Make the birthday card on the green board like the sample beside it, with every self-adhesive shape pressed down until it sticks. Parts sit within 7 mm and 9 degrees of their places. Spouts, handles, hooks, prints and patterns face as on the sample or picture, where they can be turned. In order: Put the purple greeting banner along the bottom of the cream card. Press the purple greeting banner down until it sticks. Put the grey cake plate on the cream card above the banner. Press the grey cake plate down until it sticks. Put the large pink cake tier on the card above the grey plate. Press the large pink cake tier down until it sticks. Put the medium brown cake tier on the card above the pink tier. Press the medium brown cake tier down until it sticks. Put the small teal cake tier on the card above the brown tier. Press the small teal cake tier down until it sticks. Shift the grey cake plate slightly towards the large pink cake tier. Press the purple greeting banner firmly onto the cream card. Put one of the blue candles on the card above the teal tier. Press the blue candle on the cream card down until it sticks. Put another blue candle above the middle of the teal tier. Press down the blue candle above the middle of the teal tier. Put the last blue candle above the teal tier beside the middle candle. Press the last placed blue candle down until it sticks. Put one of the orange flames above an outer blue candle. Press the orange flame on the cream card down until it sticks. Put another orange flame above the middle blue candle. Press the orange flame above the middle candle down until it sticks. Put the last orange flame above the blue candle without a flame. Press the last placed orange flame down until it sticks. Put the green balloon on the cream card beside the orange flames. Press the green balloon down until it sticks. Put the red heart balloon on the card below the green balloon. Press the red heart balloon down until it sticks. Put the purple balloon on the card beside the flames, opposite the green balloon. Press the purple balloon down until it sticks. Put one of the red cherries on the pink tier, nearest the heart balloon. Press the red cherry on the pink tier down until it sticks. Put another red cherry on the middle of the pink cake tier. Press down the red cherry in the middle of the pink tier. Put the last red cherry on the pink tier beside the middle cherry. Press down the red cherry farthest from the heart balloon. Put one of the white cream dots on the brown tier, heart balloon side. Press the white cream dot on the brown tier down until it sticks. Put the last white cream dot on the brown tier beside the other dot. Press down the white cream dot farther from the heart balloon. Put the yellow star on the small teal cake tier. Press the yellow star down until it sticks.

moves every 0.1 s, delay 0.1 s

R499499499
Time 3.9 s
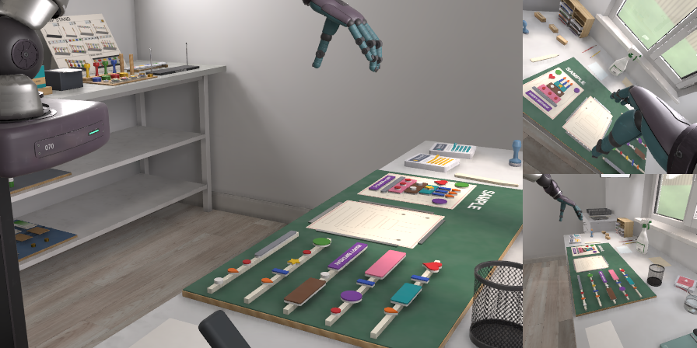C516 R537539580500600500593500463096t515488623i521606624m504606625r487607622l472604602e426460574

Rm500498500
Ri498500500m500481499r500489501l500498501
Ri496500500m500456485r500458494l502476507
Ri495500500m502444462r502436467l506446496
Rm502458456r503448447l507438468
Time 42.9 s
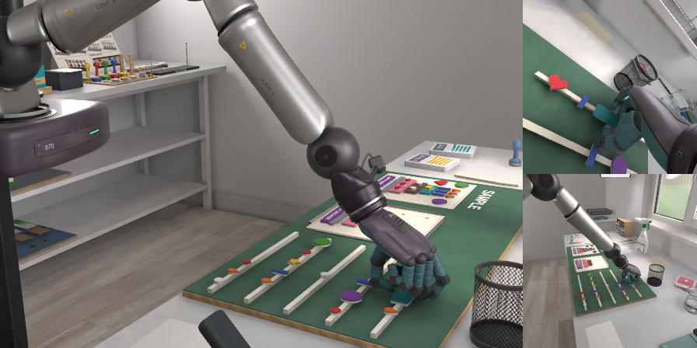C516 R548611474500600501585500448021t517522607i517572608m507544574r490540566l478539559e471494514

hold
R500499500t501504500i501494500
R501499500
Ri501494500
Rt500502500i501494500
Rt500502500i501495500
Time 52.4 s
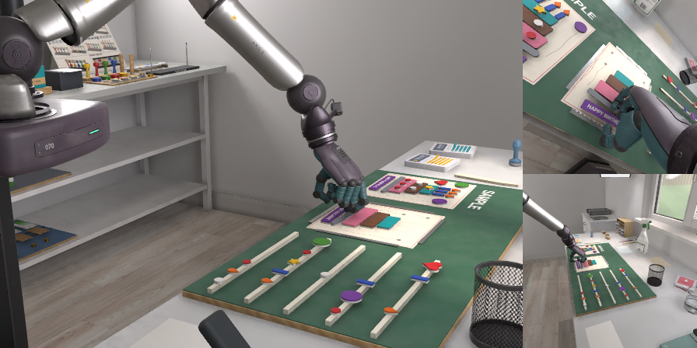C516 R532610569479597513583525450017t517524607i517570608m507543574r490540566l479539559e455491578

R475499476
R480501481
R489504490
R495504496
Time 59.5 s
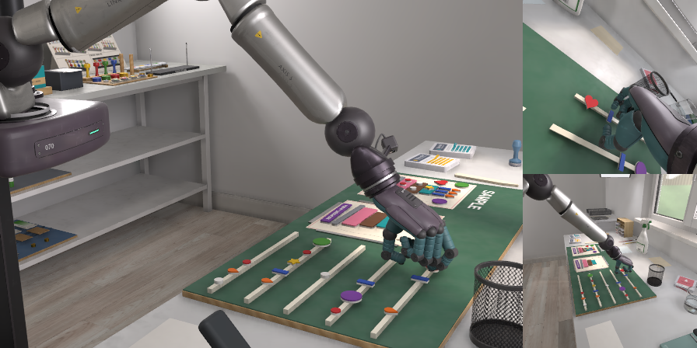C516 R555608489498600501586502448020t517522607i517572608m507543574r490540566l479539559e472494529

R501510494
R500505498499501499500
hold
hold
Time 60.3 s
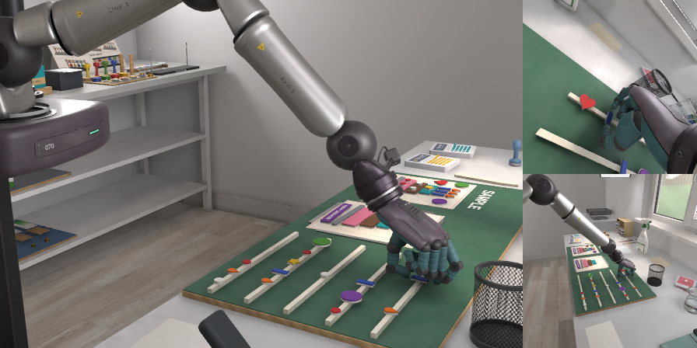C516 R556612487500600500585500448020t517522607i517572608m507543574r490540566l479539559e474499527

hold
R499498499i501495500
Rt500502500i500495500
Ri500495500
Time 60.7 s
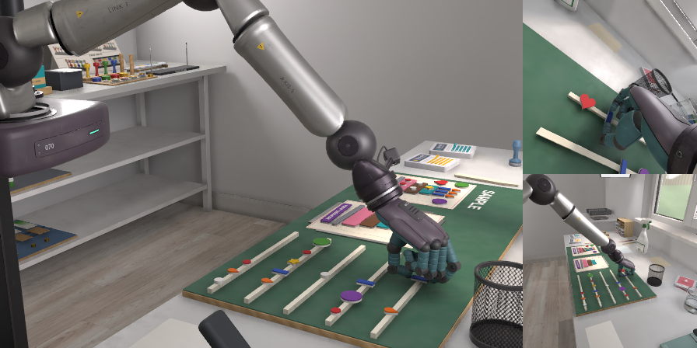C516 R556612487500600500585500448014t517526607i518567608m507543574r490540566l479539559e474498526

Rt500502500i500495500
Rt500498500i501495500
Rt500501499i501498499
Rt500504498i501496498m500500497r500500497l500501498
Rt500504498l501500497
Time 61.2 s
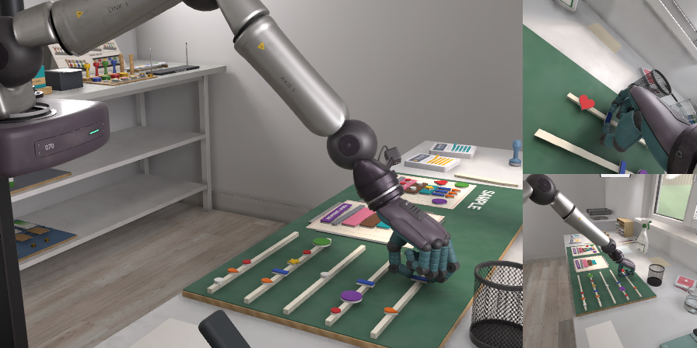C516 R557611486500600500585500448012t517526607i518563608m507543574r490540566l479539559e474498526

Rt500505498i500495498m500500497l501501497
R499500500t500504498m500500497r500500497l501501498
Rm500500497l500500498
Rm500500497r500500497l500500498
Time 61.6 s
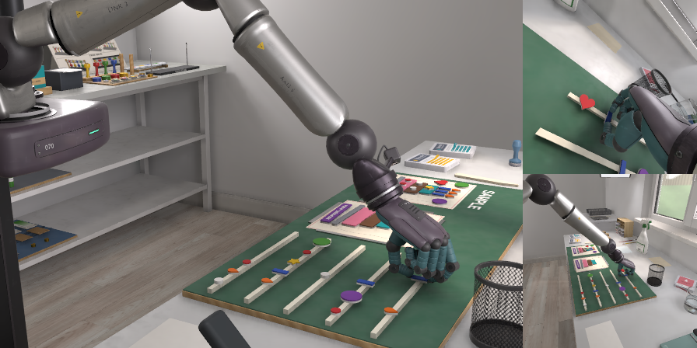C516 R556611487500600500585500448011t517527607i518564609m507543570r490540562l479540556e474498526

hold
Rm500500497r500501498l500501498
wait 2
R499499500m500501499r499501499l500501499
R499493501
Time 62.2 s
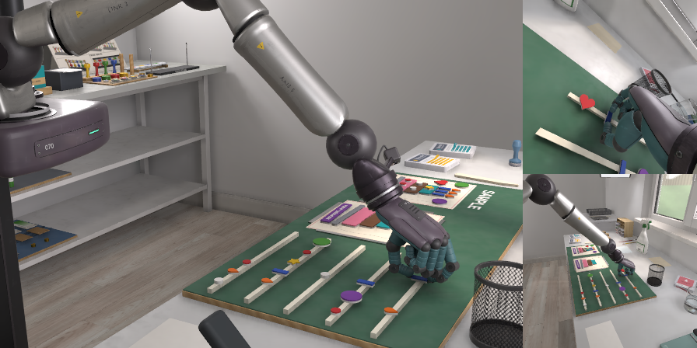C516 R556611487500600500585500448011t517527607i517564609m507543565r491541559l479541553e474498526

R500487506
R502484520
R505485538501500501500
R508489556501500502500
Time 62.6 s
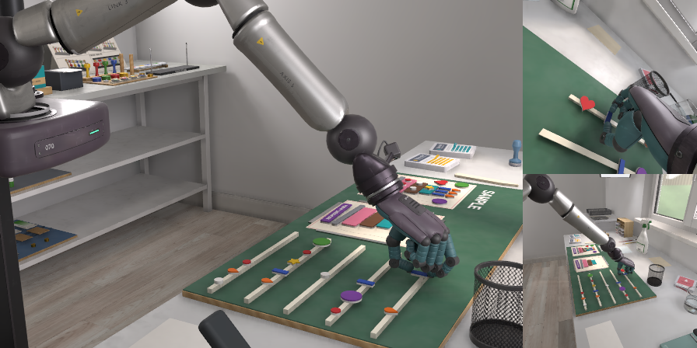C516 R557608490500600500585500448012t518527607i517564609m507544565r490542558l478541552e473496531

R509493567501500503500
R510496573501500502500
R510498576502500502500
R510499576502500502500
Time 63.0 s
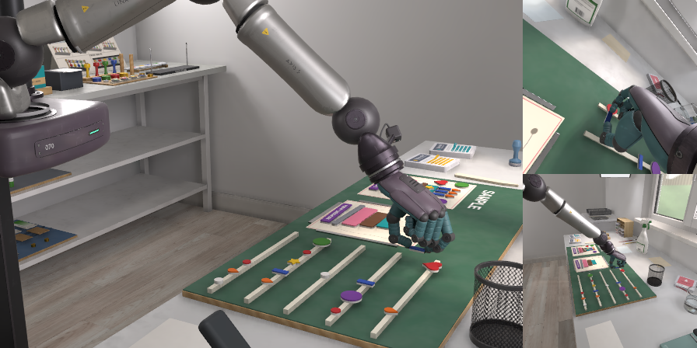C516 R559606507498600501585503448012t518527607i517564609m507544565r490542558l478541552e472497543

R510499577502500502500
R510499577501500502500
R510500576501500502500e491524542
R508503570501500503500e492526535
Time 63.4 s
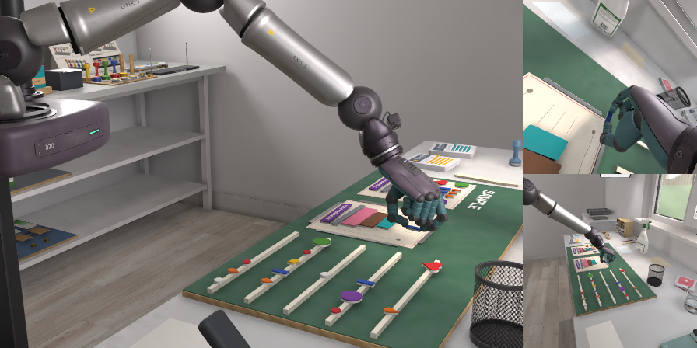C516 R563606531495600503585506448012t518527607i517564609m507544565r490542558l478541552e470501558

R507507561502500503500
R505512545
R503516529
R501515514501500501500
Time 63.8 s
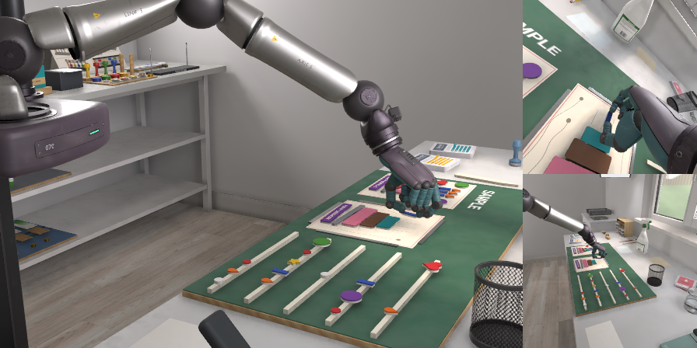C516 R566608551492600505585509448012t518527607i517564609m507544565r490542558l478541552e468509567

R500511506
hold
R499502500
hold
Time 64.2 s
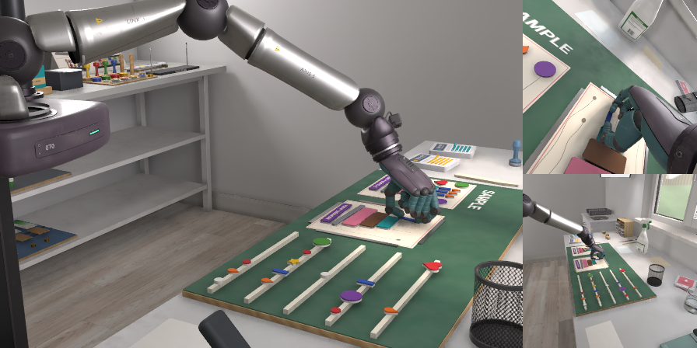C516 R566613555491599505585510448012t518527607i517564609m507544565r490542558l478541552e469513568

hold
Rt500502499i501497499
R499498499t500501500i500499500
R499495499501500501500t500498500i500502500
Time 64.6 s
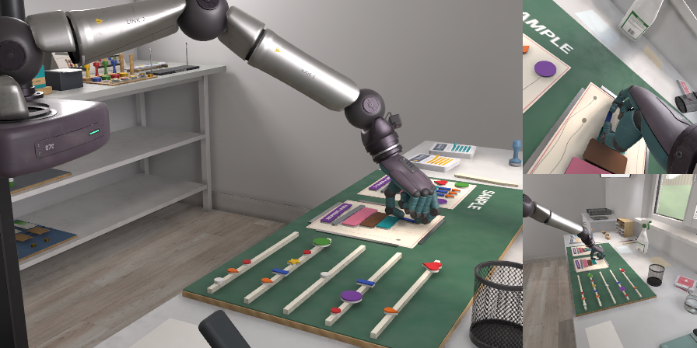C516 R566613555491599505585510448012t518527607i517564609m507544565r490542558l478541552e469514568

R497492500502500502500t499495500i499505500
R489491505502500503500t499494500i499505500
R480493510502500503500t499498499i499505499m500499504r500500502l500499502
R480499511t500501499i500502499m500500506r500500504l500498505
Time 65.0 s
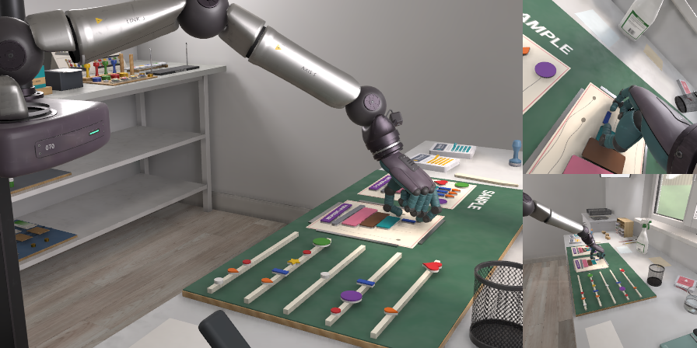C516 R566611555490599507584512448018t517523607i517568609m507544565r490542558l478541552e469512567

R487504507501500502500m500499507r500499504
R494510503m500500505r500500502l500500503
R498513499m500500504r500500502l501500502
R498511499r500500502
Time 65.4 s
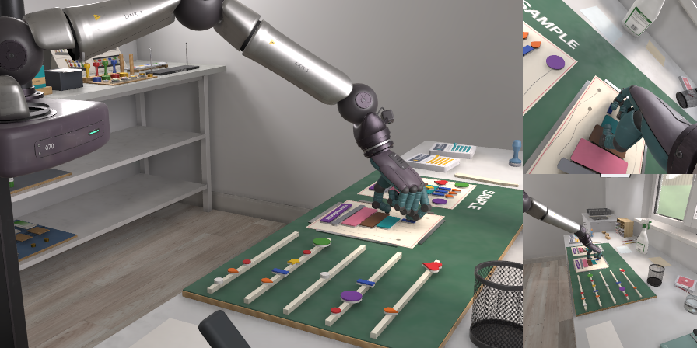C516 R561612558487599508584515448017t517524606i517569608m507543572r490541562l478540557e467509569

hold
Rr500500502l500500501
Ri499503504
Ri499504505r500499501
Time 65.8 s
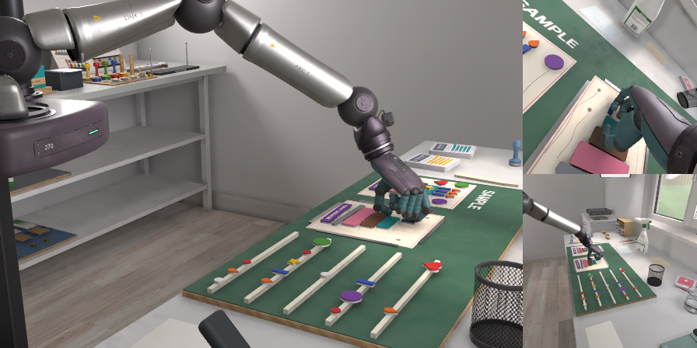C516 R562613558489599508584514448016t517524606i518567605m507544574r490541565l478540559e468510569

Ri499505505r500499501
R496506501t500498500i498508506
R496497500i498509506
R495487497i498510506
R491482483500500501500i498510505l501499501
R486480465499500499500
